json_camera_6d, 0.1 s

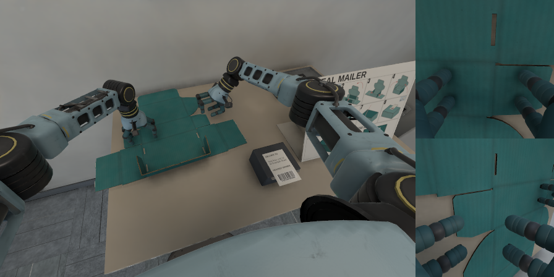R -14 -112 714, -58 63 51, -73 -13 -67, 39, tips 19 -28 112, 19 28 112, -19 27 112, -19 -27 112. L -268 -12 682, 0 58 82, -93 29 -21, 76, tips 18 46 131, 19 -46 131, -19 -46 131, -19 46 131. Base. Head -20 54. Camera 564, 0 -58 -81
{"right": {"position": [-0.014, -0.112, 0.714], "rotation": [0.358, 0.763, -0.538, -0.734, -0.126, -0.667], "gripper": 0.039, "thumb": [0.019, -0.028, 0.112], "index": [0.019, 0.028, 0.112], "middle": [-0.019, 0.027, 0.112], "ring": [-0.019, -0.027, 0.112]}, "left": {"position": [-0.268, -0.012, 0.682], "rotation": [0.357, 0.762, -0.540, -0.934, 0.292, -0.206], "gripper": 0.076, "thumb": [0.018, 0.046, 0.131], "index": [0.019, -0.046, 0.131], "middle": [-0.019, -0.046, 0.131], "ring": [-0.019, 0.046, 0.131]}, "base": [0.000, 0.000, 0.000], "head": [-0.349, 0.951]}

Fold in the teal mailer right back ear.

{"right": {"position": [-0.014, -0.111, 0.718], "rotation": [0.358, 0.762, -0.540, -0.735, -0.127, -0.667], "gripper": 0.039, "thumb": [0.019, -0.028, 0.112], "index": [0.019, 0.028, 0.112], "middle": [-0.019, 0.028, 0.112], "ring": [-0.019, -0.028, 0.112]}, "left": {"position": [-0.268, -0.007, 0.689], "rotation": [0.356, 0.762, -0.541, -0.934, 0.291, -0.205], "gripper": 0.077, "thumb": [0.018, 0.047, 0.131], "index": [0.019, -0.046, 0.132], "middle": [-0.019, -0.046, 0.131], "ring": [-0.019, 0.046, 0.131]}, "base": [0.000, 0.000, 0.000], "head": [-0.349, 0.950]}
